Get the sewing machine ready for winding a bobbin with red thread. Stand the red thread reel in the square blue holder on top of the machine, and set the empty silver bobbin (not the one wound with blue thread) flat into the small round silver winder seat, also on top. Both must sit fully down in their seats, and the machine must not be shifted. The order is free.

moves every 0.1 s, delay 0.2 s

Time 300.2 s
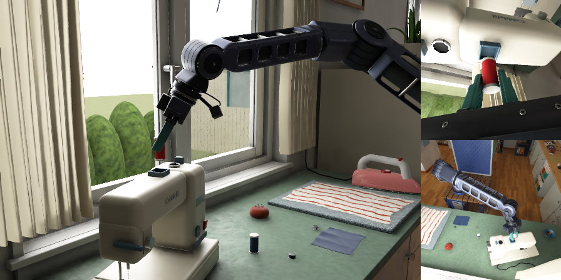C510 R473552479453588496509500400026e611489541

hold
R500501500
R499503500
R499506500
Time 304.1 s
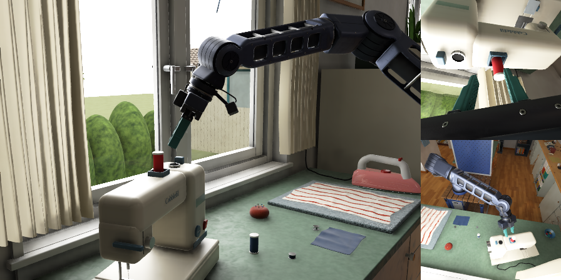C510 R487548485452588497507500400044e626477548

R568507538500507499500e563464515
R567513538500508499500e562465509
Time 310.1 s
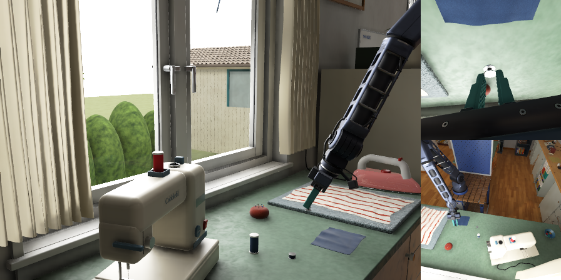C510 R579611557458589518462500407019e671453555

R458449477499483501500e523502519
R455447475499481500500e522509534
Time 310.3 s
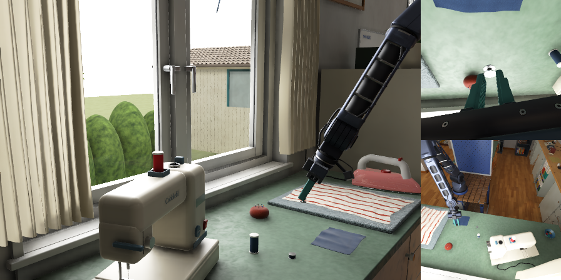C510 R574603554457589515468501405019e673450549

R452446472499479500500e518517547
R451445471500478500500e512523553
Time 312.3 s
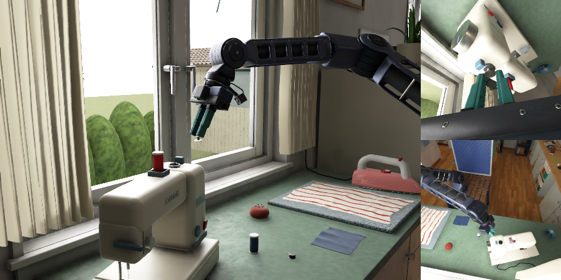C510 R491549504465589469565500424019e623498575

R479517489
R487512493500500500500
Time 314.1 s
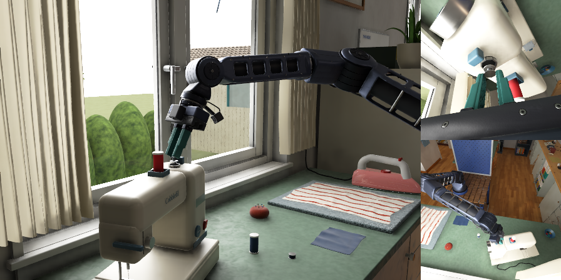C510 R480560498466589469568500426019e613506570

R501507500
R500506500
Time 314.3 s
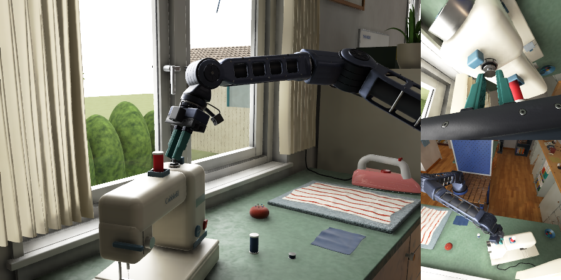C510 R480561498466589468568500426019e613506570

R500504500
hold
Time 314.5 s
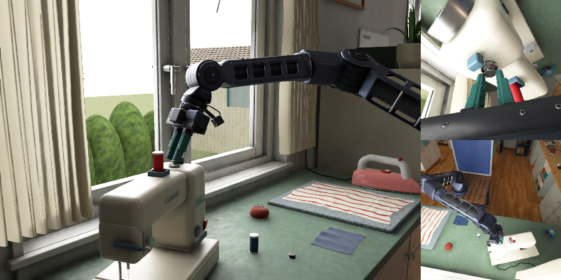C510 R481562498466589468568500426019e613506570

hold
R500501500
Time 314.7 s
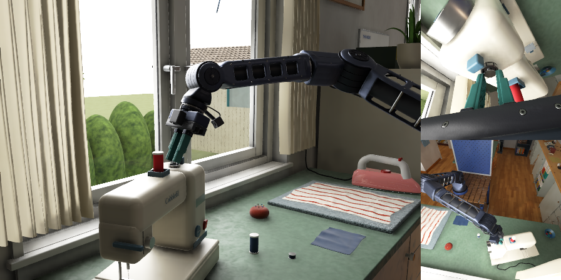C510 R480563498466589468568500426019e613507570

hold
hold
R500501500500500500510
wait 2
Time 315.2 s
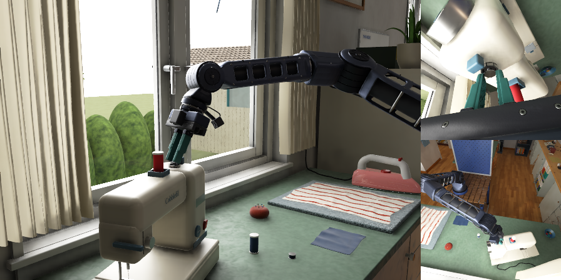C510 R480563498466589468568500426019e613507570

hold
hold
hold
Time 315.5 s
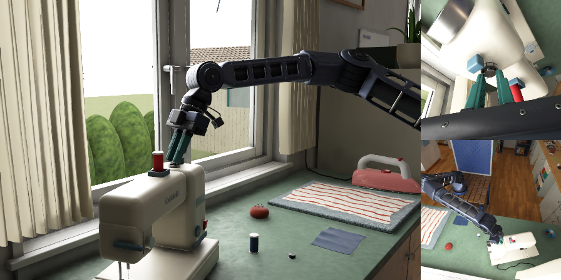C510 R481563498466589469568500426028e613507570

R501496501
R502490502e502500503
R505481504
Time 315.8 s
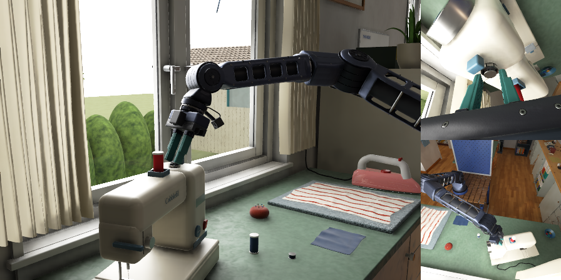C510 R480563498466589469568500426029e613507570

R507473506
R510462509
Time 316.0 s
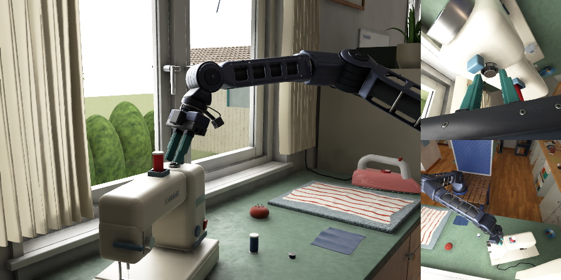C510 R481563498466589469568500426029e614506571

R514452512
R516447514500500500521e520478504
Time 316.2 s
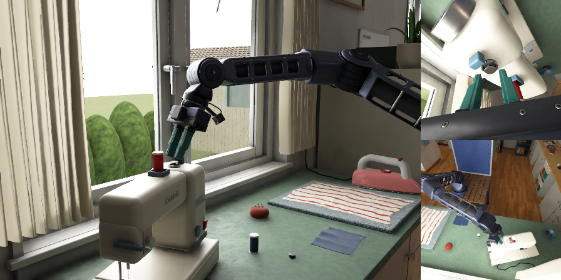C510 R482558499466589468568500426029e615504571

R518448515
R516456513500500500540
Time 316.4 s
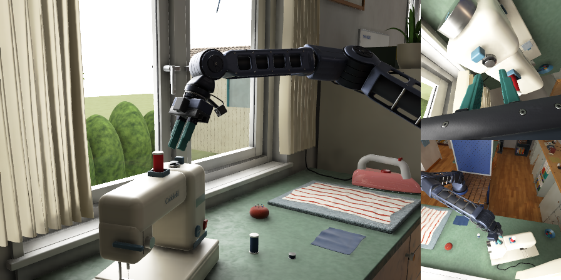C510 R484551501466589469567500426029e618501572

R513466510500500500540
R509477508500500500533
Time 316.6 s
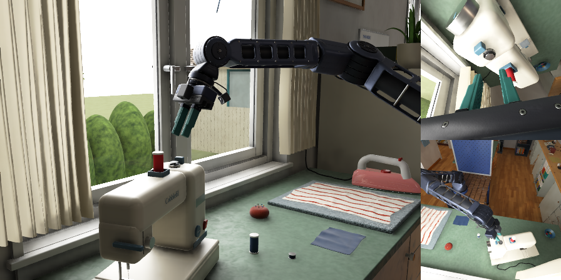C510 R486543503466588469567500426029e621498573

hold
R503494502
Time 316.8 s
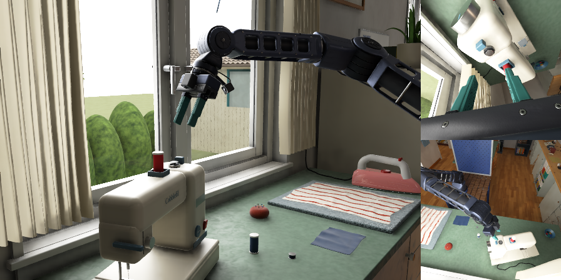C510 R488539504466588469567500426059e622497573

hold
hold
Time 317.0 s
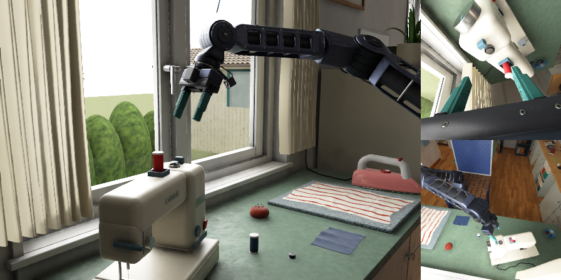C510 R489536506466588469567500426070e624495573

hold
hold
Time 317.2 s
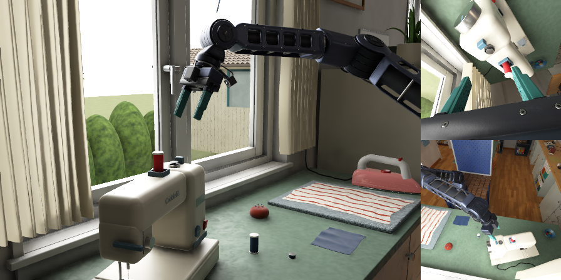C510 R489536506466588469567500426070e624495573

hold
hold
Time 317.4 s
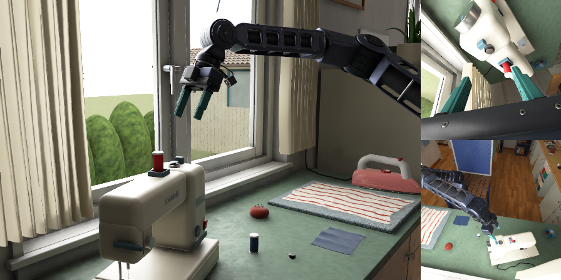C510 R489536506466588469567500426070e624495573

hold
hold
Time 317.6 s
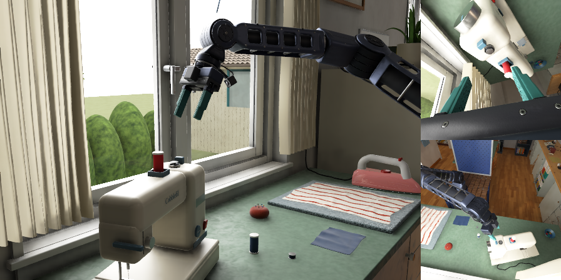C510 R489536506466588469567500426070e624495573

hold
hold
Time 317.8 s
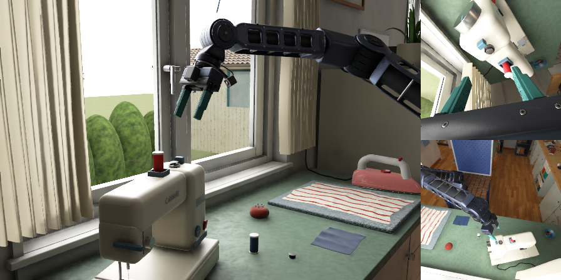C510 R489536506466588469567500426070e624495573

hold
hold
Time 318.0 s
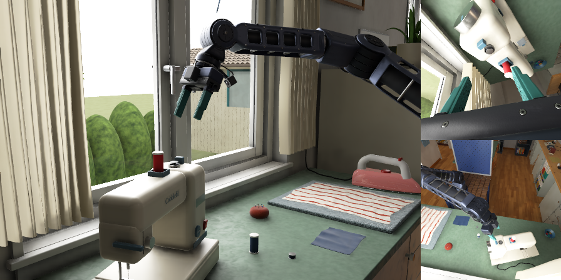C510 R489536506466588469567500426070e624495573

done
